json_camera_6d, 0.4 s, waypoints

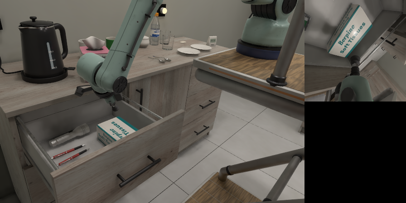R -130 25 780, 17 59 79, -17 -77 61, 40. Camera 602, 7 -88 -47
{"arm": {"position": [-0.130, 0.025, 0.780], "rotation": [-0.970, 0.242, 0.030, -0.174, -0.773, 0.610], "gripper": 0.040}}

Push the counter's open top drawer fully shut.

{"arm": {"position": [-0.104, 0.022, 0.717], "rotation": [-0.934, 0.354, -0.054, -0.354, -0.886, 0.301], "gripper": 0.040}}
